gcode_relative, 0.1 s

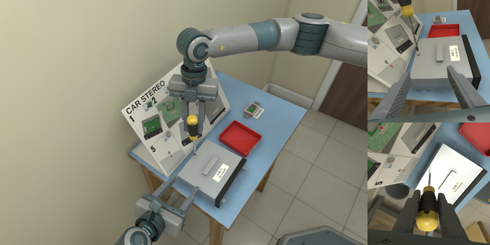R 685 34 216, -8 20 -98, -94 -34 0, 33. L 639 169 102, 10 -88 -47, -99 -11 0, 70. Base. Camera 406 423 815, 40 -50 -77, -82 -56 -7

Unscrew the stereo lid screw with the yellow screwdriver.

T1 G91 G1 X0.1 Y0.5 Z-2.9 A0.0 B0.0 C0.0 S22.7
